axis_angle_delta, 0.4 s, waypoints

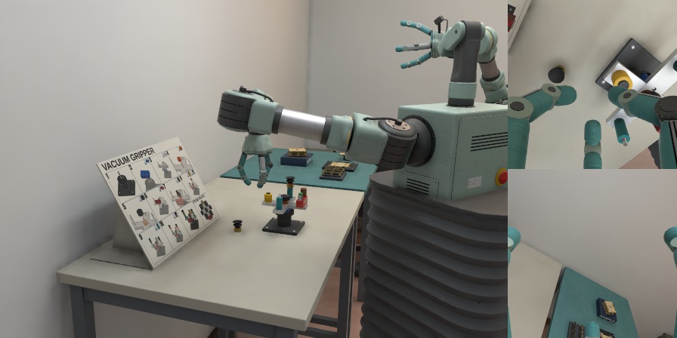R 424 -217 561, 82 57 -7, 58 -81 12, 142, tips 0 -82 147, 71 41 147, -71 41 147. L 473 321 151, 0 0 -100, 28 -96 0, 37, tips 0 26 147, 23 -13 147, -23 -13 146. Base. Camera -740 1062 538, 83 -50 -24, -51 -86 1

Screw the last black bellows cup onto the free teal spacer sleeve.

right position: 0.1 0.0 0.0; rotation: 0.21 -0.93 -0.30 0.1
left position: 0.0 5.8 -4.0; rotation: 0.01 0.00 1.00 43.8; gripper: 3.7; thumb: 0.0 0.0 0.0; index: 0.0 -0.1 -0.1; middle: 0.0 0.0 0.0
base: 0.0 0.0 0.0
